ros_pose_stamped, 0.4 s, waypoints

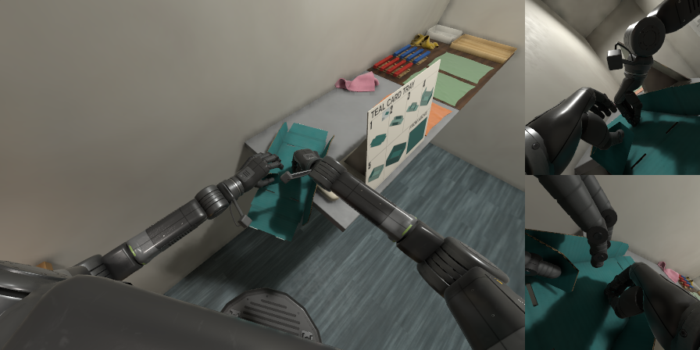R 553 14 816, 20 9 -98, 88 41 22, 0, tips 14 47 118, 24 53 126, 4 49 124, -13 51 122, -27 53 109. L 480 83 875, 63 -44 -64, -53 36 -77, 37, tips 16 -21 124, 21 -73 126, 4 -73 125, -12 -73 122, -28 -75 109. Base. Head 14 52. Camera 71 19 1412, 58 15 -80, 24 -97 0
right_pose: {position: {x: 0.5528, y: 0.0144, z: 0.8158}, orientation: {x: 0.533, y: 0.839, z: 0.094, w: 0.061}}
right_gripper: {position: 0.0000}
right_thumb: {thumb_x: 0.0144, thumb_y: 0.0472, thumb_z: 0.1179}
right_index: {index_x: 0.0241, index_y: 0.0530, index_z: 0.1263}
right_middle: {middle_x: 0.0041, middle_y: 0.0492, middle_z: 0.1242}
right_ring: {ring_x: -0.0129, ring_y: 0.0513, ring_z: 0.1217}
right_little: {little_x: -0.0270, little_y: 0.0535, little_z: 0.1092}
left_pose: {position: {x: 0.4800, y: 0.0829, z: 0.8750}, orientation: {x: -0.420, y: 0.803, z: -0.376, w: 0.195}}
left_gripper: {position: 0.0370}
left_thumb: {thumb_x: 0.0162, thumb_y: -0.0208, thumb_z: 0.1242}
left_index: {index_x: 0.0212, index_y: -0.0725, index_z: 0.1258}
left_middle: {middle_x: 0.0040, middle_y: -0.0730, middle_z: 0.1255}
left_ring: {ring_x: -0.0122, ring_y: -0.0732, ring_z: 0.1216}
left_little: {little_x: -0.0278, little_y: -0.0750, little_z: 0.1094}
base: {forward: 0.0000, left: 0.0000, turn_left: 0.000}
head: {pan: 0.245, tilt: 0.909}

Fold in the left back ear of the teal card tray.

right_pose: {position: {x: 0.5506, y: 0.0132, z: 0.8092}, orientation: {x: 0.534, y: 0.839, z: 0.089, w: 0.058}}
right_gripper: {position: 0.0003}
right_thumb: {thumb_x: 0.0099, thumb_y: 0.0432, thumb_z: 0.1186}
right_index: {index_x: 0.0231, index_y: 0.0490, index_z: 0.1253}
right_middle: {middle_x: 0.0042, middle_y: 0.0502, middle_z: 0.1251}
right_ring: {ring_x: -0.0129, ring_y: 0.0512, ring_z: 0.1217}
right_little: {little_x: -0.0271, little_y: 0.0534, little_z: 0.1092}
left_pose: {position: {x: 0.5039, y: 0.0942, z: 0.8707}, orientation: {x: -0.436, y: 0.794, z: -0.372, w: 0.204}}
left_gripper: {position: 0.0362}
left_thumb: {thumb_x: 0.0152, thumb_y: -0.0218, thumb_z: 0.1242}
left_index: {index_x: 0.0211, index_y: -0.0726, index_z: 0.1258}
left_ring: {ring_x: -0.0121, ring_y: -0.0724, ring_z: 0.1216}
left_little: {little_x: -0.0277, little_y: -0.0745, little_z: 0.1094}
base: {forward: 0.0001, left: -0.0001, turn_left: 0.000}
